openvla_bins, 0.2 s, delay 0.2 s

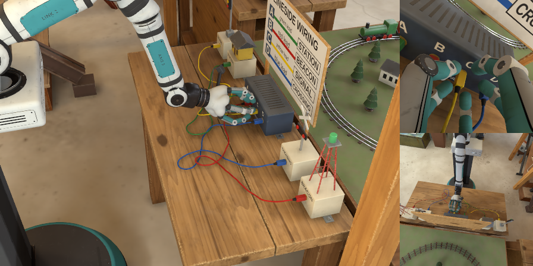R 154 -84 1535, 91 15 39, 8 85 -51, 37, tips 0 -25 147, 23 -8 146, 15 20 147, -18 23 148, -28 -8 148. Base. Camera 997, 0 -76 -65

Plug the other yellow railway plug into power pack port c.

107 114 109 128 129 129 91 128 122 128 133 126 128 131 133 128 126 132 128 124 126 128 128 128 128
